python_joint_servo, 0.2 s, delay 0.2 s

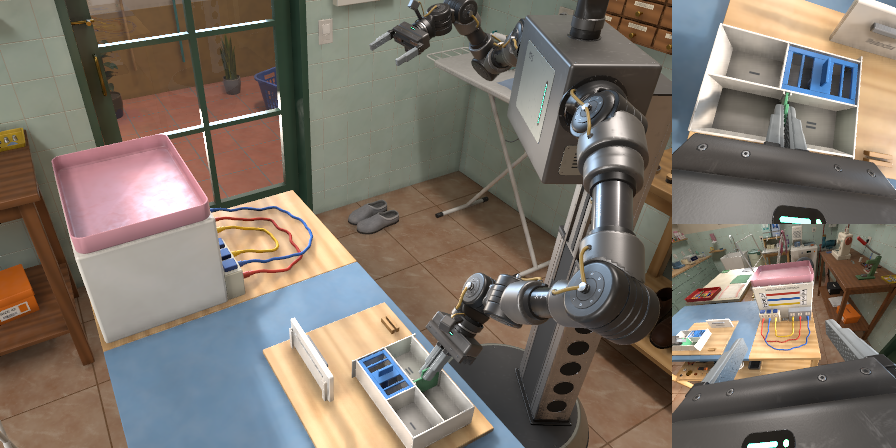R joints 0 59 44 135 -69 5 -94, 451 -388 473, 78 55 -31, 60 -79 10, 110. L joints 37 71 -95 121 3 -68 -66, 382 452 76, 52 30 -80, 50 -87 0, 3. Torso joints 910. Camera 547 1221 1010, 3 -81 -58, -100 -3 0
right.servo_j([-0.008, 1.032, 0.764, 2.363, -1.206, 0.089, -1.649])
right.gripper.move(0.110)
left.servo_j([0.641, 1.238, -1.665, 2.117, 0.052, -1.185, -1.150])
left.gripper.move(0.003)
torso.move(0.910)

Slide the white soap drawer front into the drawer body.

right.servo_j([-0.007, 1.033, 0.763, 2.363, -1.206, 0.089, -1.648])
left.servo_j([0.639, 1.234, -1.670, 2.112, 0.068, -1.184, -1.161])
left.gripper.move(0.038)
